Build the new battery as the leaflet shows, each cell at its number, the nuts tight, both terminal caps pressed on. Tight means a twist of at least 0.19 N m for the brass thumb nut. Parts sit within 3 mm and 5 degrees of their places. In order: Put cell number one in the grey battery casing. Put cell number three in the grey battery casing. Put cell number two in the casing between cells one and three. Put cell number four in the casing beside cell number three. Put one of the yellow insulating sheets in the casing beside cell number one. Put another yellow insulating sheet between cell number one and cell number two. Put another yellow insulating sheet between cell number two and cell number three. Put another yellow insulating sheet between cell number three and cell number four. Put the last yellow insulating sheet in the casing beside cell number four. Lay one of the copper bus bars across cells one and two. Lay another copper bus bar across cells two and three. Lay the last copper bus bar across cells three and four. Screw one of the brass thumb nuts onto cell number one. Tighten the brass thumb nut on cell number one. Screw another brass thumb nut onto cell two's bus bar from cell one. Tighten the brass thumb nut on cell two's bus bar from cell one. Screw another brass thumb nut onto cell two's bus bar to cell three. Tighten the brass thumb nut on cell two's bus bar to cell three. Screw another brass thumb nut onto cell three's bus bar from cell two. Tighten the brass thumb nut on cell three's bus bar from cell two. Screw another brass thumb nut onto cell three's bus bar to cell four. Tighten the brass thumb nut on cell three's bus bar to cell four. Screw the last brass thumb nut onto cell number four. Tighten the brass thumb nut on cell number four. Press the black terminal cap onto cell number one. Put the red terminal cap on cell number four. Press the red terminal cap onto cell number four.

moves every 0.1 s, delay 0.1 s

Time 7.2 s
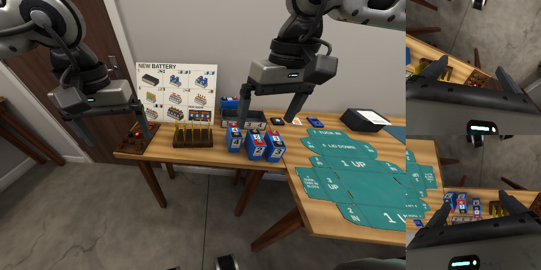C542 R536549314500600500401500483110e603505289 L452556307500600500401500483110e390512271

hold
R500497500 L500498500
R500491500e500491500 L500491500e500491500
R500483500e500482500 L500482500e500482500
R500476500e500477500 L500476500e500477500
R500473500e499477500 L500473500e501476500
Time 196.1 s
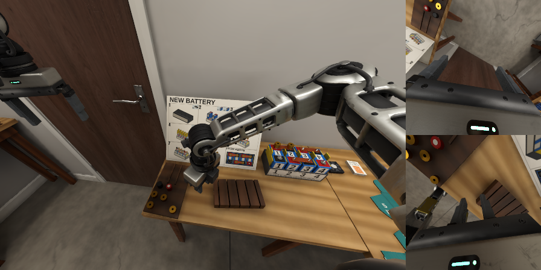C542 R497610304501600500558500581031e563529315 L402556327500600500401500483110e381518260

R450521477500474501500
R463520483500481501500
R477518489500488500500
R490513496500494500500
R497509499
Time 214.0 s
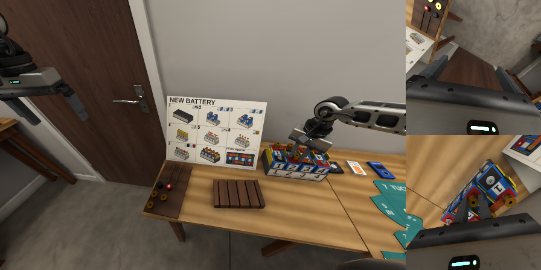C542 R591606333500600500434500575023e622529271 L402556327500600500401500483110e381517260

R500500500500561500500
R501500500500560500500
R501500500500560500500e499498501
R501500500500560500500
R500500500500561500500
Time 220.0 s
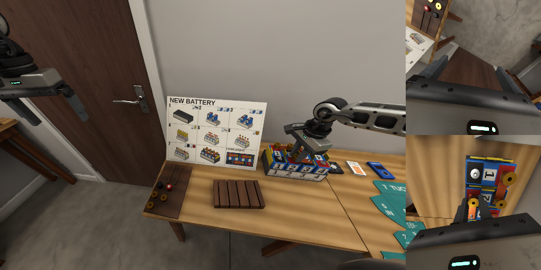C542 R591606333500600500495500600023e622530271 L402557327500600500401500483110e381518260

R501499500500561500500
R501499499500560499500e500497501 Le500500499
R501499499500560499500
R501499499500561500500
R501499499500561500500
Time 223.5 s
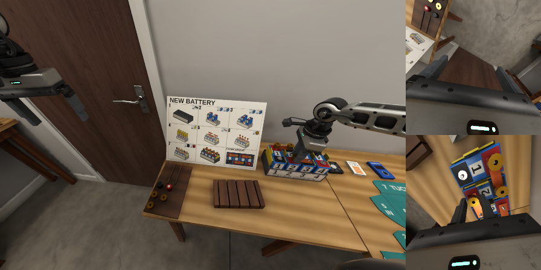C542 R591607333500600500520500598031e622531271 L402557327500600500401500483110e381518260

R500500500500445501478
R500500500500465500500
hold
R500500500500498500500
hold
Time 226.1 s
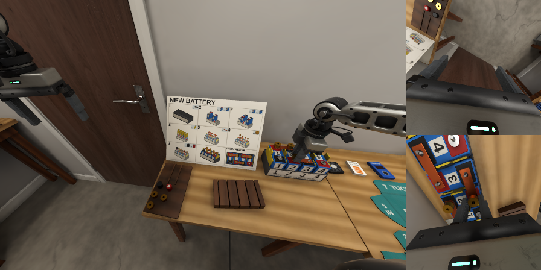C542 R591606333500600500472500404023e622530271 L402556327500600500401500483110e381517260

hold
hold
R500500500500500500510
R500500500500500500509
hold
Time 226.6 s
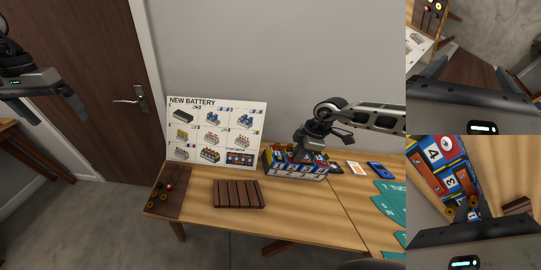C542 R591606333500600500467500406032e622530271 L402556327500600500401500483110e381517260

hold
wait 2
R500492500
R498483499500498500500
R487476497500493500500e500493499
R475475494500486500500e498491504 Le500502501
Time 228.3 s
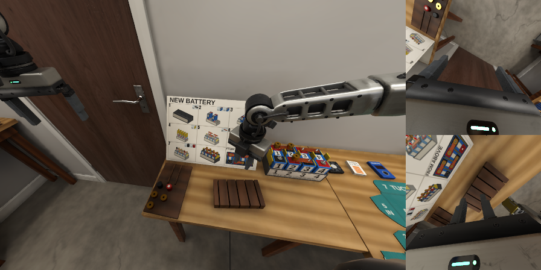C542 R531599319501600500576499435031e599522299 L402556327500600500401500483110e381518260

R439513486500466501500
R439514486500465501500
R438515486500465501500
R439516487500466501500
R440517486500466500500
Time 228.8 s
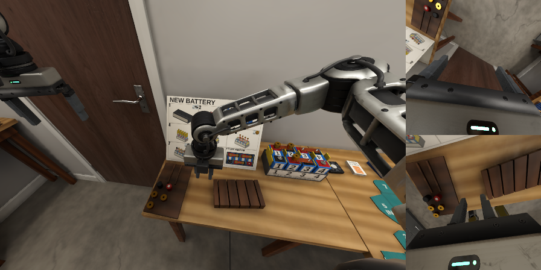C542 R497606312500600500600500494031e568526314 L402556327500600500401500483110e381518260

R441518486501467501500
R443520487501468501500e443517495
R448522489500471501500e448517491
R461522492500478500500
R476520495500486500500
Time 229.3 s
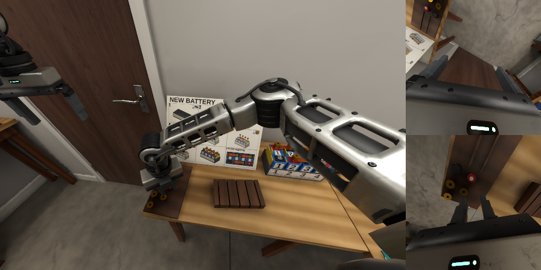C542 R468616305500600500587500550031e537535313 L402556327500600500401500483110e381517260

R489514499
R498509500
R501504501501500501500
hold
R500499501500500500500
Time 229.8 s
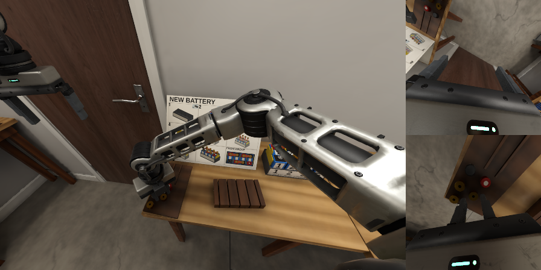C542 R463622304500600500582500557031e530540311 L402555327500600500401500483110e381518260

hold
R500500500
R500501500
R500505500
R500511500
R500516499
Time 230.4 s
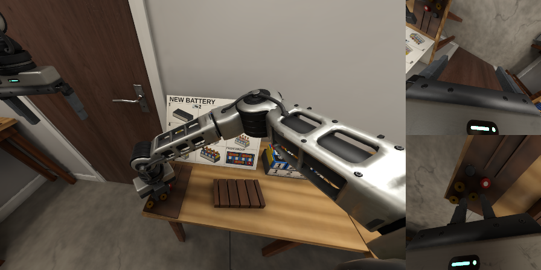C542 R463623304500600500582500557031e530540311 L402555327500600500401500483110e381518260

R500518500
R500513500
R500507500
hold
hold
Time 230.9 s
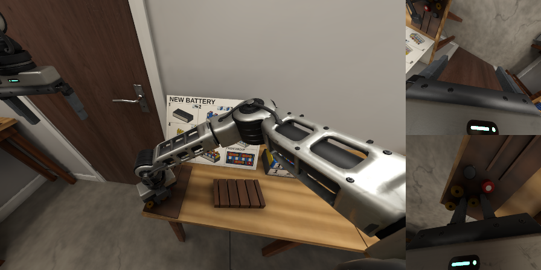C542 R463630304500600500582500557031e528544310 L402555327500600500401500483110e381518260

R500500500500500500482
hold
hold
hold
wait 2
R500492500
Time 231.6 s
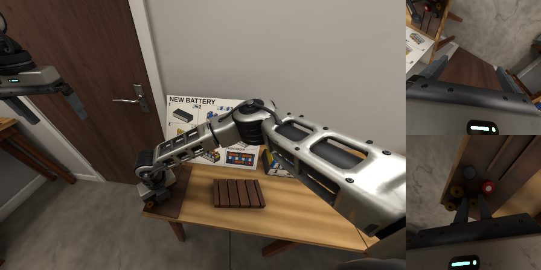C542 R463630304500600500582500557022e528544310 L402555327500600500401500483110e381518260

R500483500
R501476501
R505474501500498500500
R517475503500491500500
R531478506500483500500
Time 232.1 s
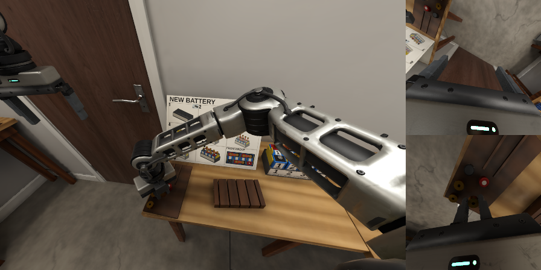C542 R465619304500600500581500559022e531539311 L402555327500600500401500483110e381518260

R545481509500476500500
R554482511499471500500
R559484512499468499500
R561486512500467499500e558480498
R561488512500467499500
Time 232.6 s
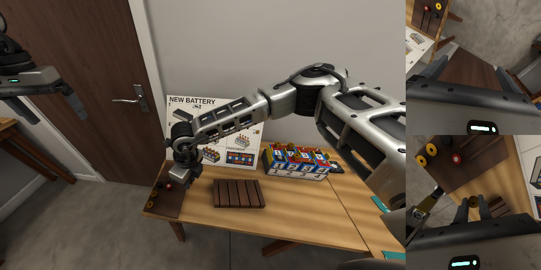C542 R491610309500600500542500591022e555529315 L402556327500600500401500483110e381518260

R560489512500467500500
R561490511500467500500
R561489512500467499500
R561490512500467499500
R561491512500467499500
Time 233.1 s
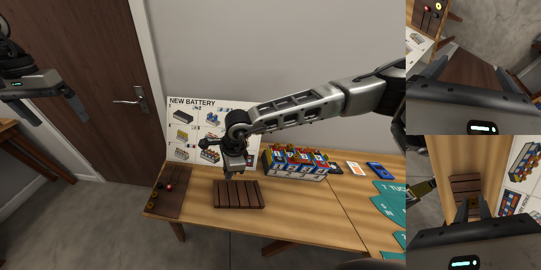C542 R524605316499600501483499599022e588524307 L402557327500600500401500483110e381518260

R561492512500467499500
R561493512499467499500
R561493512499467499500
R561493513500466500500
R561494512500466500500
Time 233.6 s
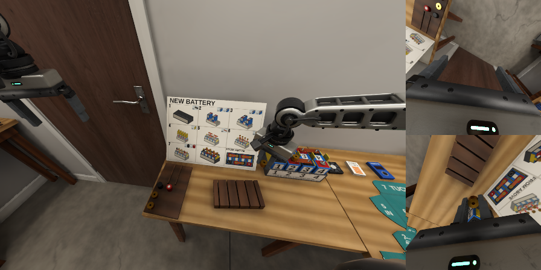C542 R557601322500600500430500571022e613525286 L402557327500600500401500483110e381518260

R561495512500466499500
R561496512500466499500
R561498513500466500500
R558500512500468500500
R552503510501471499500
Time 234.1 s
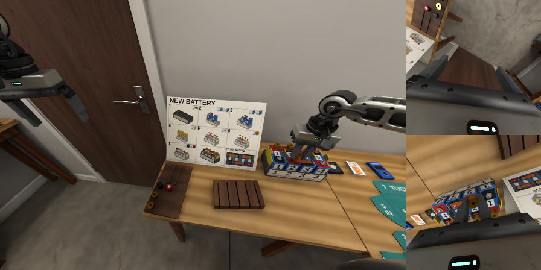C542 R590599328499600499402499518022e623529267 L402557327500600500401500483110e381518260

R538507507501478499500
R523510505500486499500
R510509503
R503506501
R500503500
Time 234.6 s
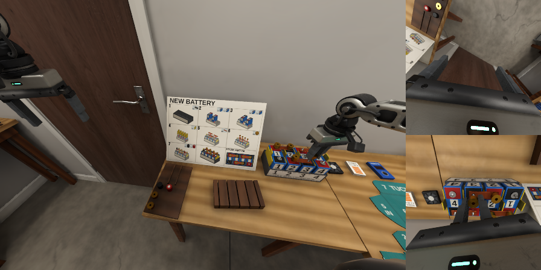C542 R604603331500600500400500490022e625531263 L402557327500600500401500483110e381518260

hold
hold
hold
R500504500
R500509500
R500510500
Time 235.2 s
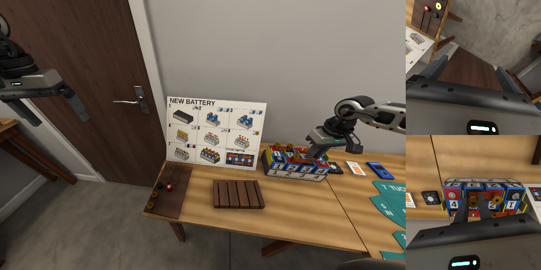C542 R604604331500600500400500490022e624531264 L402557327500600500401500483110e381518260

R500507500
hold
hold
hold
R500500501501524500500
R500501501501549500500
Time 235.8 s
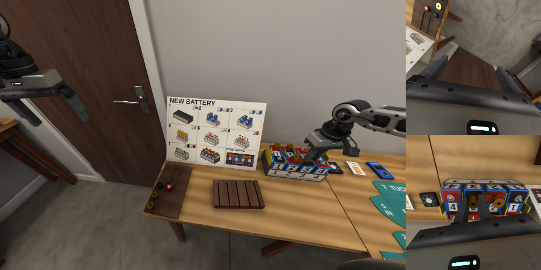C542 R604607331500600500400500490022e624531265 L402557327500600500401500483110e381518260

R500501501500559500500
R500500501500560500500
R501501501500560500500
R501501501500560500500
R501501500500561499500
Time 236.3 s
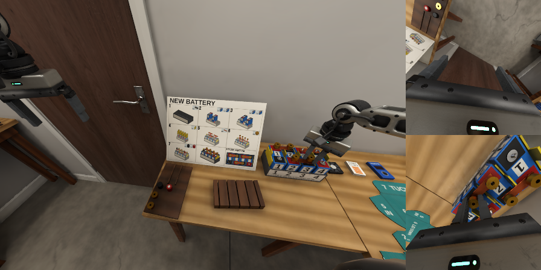C542 R604607331499600500439500579022e624532264 L402557327500600500401500483110e381518260

R501501500500561499500
R501501500500561499500
R501500499500560500500
R501500499500560500500
R501501499500561499500
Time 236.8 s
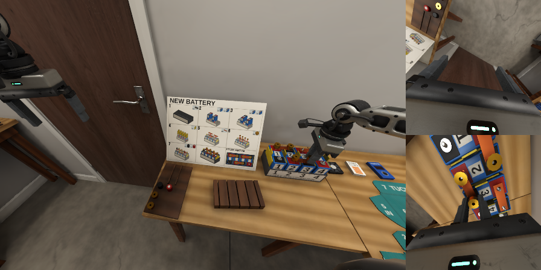C542 R604607331500600500544500590022e624532264 L402557327500600500401500483110e381518260

R501501499500561499500
R501501498499560500500e500497501 Le501500500
R501501498499560500500
R500501498499560500500
R500500498500561500500
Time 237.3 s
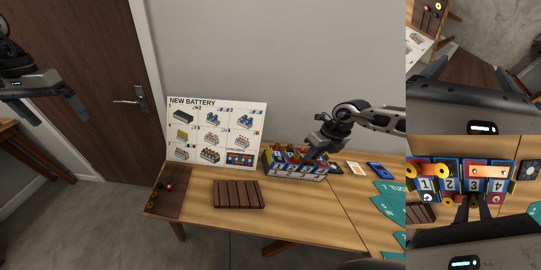C542 R604607331500600500600500500022e624531264 L402557327500600500401500483110e381518260

R500500498499561500500
R499500498499560500500
R499500498500560500500
R499501498500560500500
R499501499500560500500
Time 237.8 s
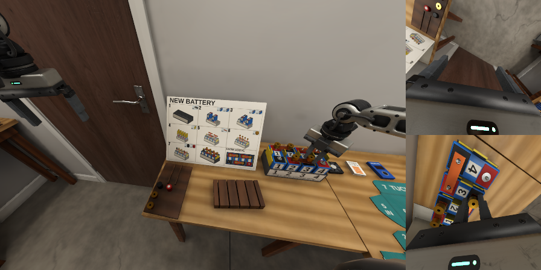C542 R605607331500600500544500410022e624532264 L402557327500600500401500483110e381518260

R499500499500560500500
R498500499500561500500e500497501 Le501500500
R498500500500561500500
R499501500500552500510
R499500500500511501500
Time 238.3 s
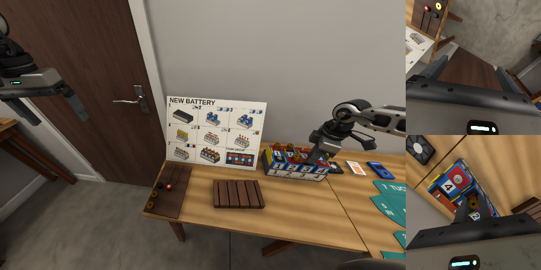C542 R604606331500600500439500421022e624531264 L402556327500600500401500483110e381518260

R499500500500466501500
R500499500500444500500
R500500500500440500500
R500500500500440500500
R500500501500440500500
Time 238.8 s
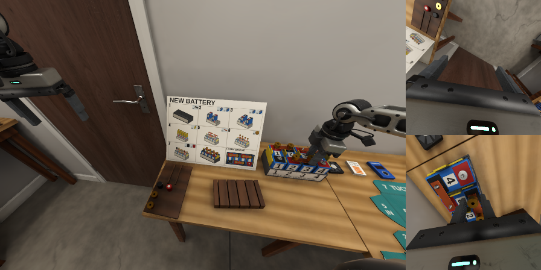C542 R604606331500600500482500402032e624532264 L402556327500600500401500483110e381518260

R500500500500439500500
R500499500500439500500
R500499500500440500500e500497500 Le501500500
R500499500500440500500
R500499501500440501500
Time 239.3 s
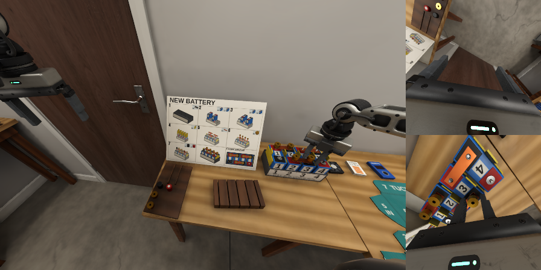C542 R604606331500600499580499441032e624531264 L402556327500600500401500483110e381517260

R500501499500440500500
R500500500500439500500
R500499500500439500500
R500499500500440500500
R500500500500440500500
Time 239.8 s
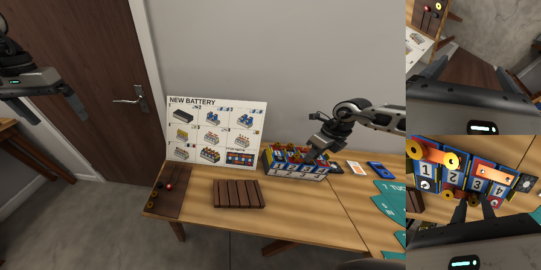C542 R604606331500600500589500546032e624531264 L402556327500600500401500483110e381517260

R500500500500440500500
R501500500500440500500e500498501
R500500500500440500500
R500500500499440500500
R500500500499439500500
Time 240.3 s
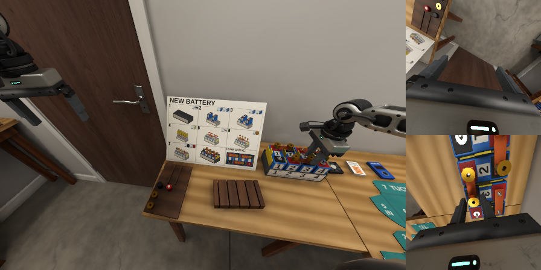C542 R604606331500600501498499600032e624532264 L402557327500600500401500483110e381518260

R500499501500439501500
R500500500500440501500
R500500500500440500500
R500499500500440500500
R500499500500443500500
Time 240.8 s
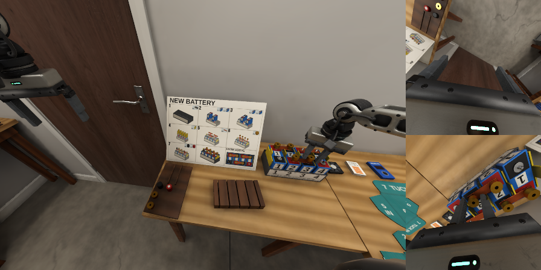C542 R604606331500600500410500543032e624532264 L402557327500600500401500483110e381518260

R500500500500464500500
hold
R500500500500498500500
hold
hold
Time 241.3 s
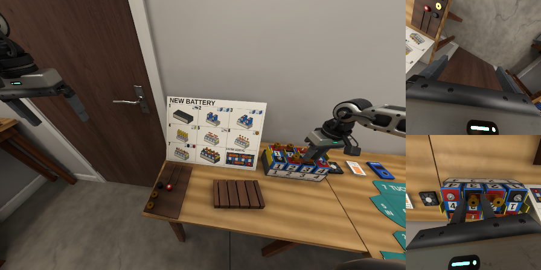C542 R604606331500600500401500489032e624532264 L402557327500600500401500483110e381518260

R500500500500525500481
R500500500500550500500
R500500500500560500500
R500500500500560500500
R500500500500560500500
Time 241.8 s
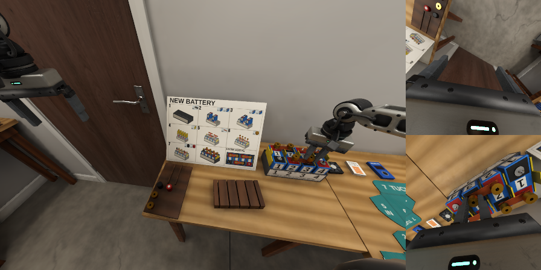C542 R604606331500600500416500555022e624532264 L402557327500600500401500483110e381518260

R500500500500560500500
R500500500500561500500
R500500499500561500500
R500500499500560500500
R500500499499560500500
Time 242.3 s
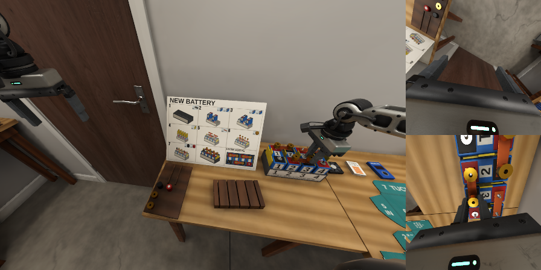C542 R604606331500600501512499599022e624533263 L402557327500600500401500483110e381517260

R500500499499560500500
R500500499500561500500
R500500499500561500500
R500500499499560500500e500497502
R500500499500560500500
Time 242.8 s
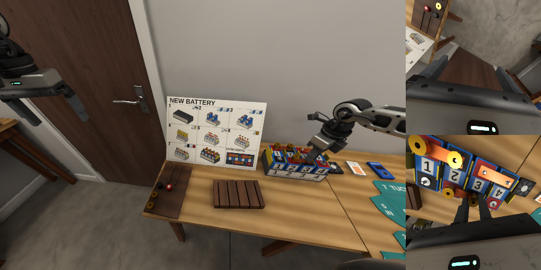C542 R604606331500600500594500533022e624533263 L402557327500600500401500483110e381518260

R500500499500561500500
R500500499499561500500
R500500499499560500500
R500500499500560500500
R500500499500560500500
